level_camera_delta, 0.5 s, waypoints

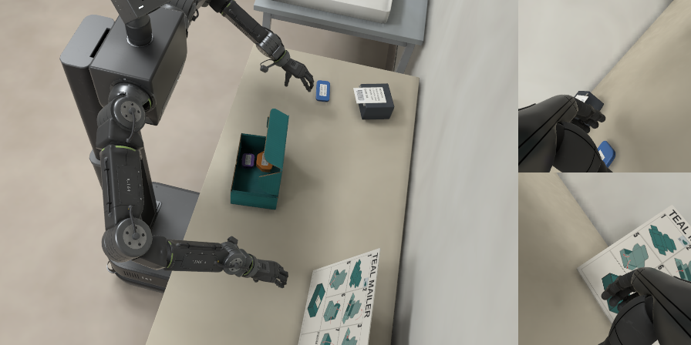R 113 1471 571, 13 99 -7, 99 -12 9, 62, tips 12 2 105, 18 77 105, 3 77 105, -10 77 102, -23 75 92. L 229 1479 1331, 22 97 -6, -90 22 39, 81, tips 12 8 104, 18 -86 105, 4 -86 105, -11 -87 102, -22 -83 88. Base. Camera 2373, 5 84 54, 100 -6 0

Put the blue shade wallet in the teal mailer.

R500500500t500499500i500500500m500500500r500500500l499503499 L608519556503469525500t500500500i500500500m500500500r500500500l499497498 B500500500
